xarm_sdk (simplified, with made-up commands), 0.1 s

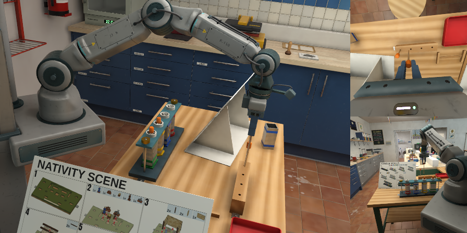R 513 -473 221, 1 0 -100, -77 -63 0, 14. Base. Camera -248 -1070 714, 54 71 -45, 82 -57 8
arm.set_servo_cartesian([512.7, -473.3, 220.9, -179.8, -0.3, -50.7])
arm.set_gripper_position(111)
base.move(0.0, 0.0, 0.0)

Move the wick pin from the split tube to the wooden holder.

arm.set_servo_cartesian([506.7, -478.7, 213.7, -179.7, -0.3, -50.7])
arm.set_gripper_position(36)
base.move(-0.2, 0.0, 0.0)
